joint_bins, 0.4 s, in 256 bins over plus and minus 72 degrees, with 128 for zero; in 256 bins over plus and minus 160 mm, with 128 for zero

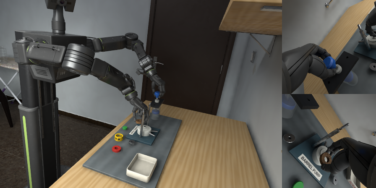R joints 96 15 -117 99 50 -67 89, 540 -5 81, 2 -14 -99, 99 13 0, 29, tips 13 18 104, 20 60 105, 5 59 105, -8 35 47, -18 35 43. L joints 111 52 -124 110 57 -37 58, 571 185 163, 12 -4 -99, -93 34 -13, 19, tips 12 -22 104, 20 -55 105, 6 -52 105, -8 -36 47, -18 -35 42. Torso joints 758. Base. Camera 803 -818 503, -30 90 -32, 93 34 10

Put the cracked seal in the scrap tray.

139 138 117 147 132 119 154 44 127 123 130 128 130 129 128 131 130 127 129 127 128 128 128 128 128 128 128 128 128 128 12 128 128 128 128 128 128 128 128 128 128 128 128 128 128 128 127 128 128 128
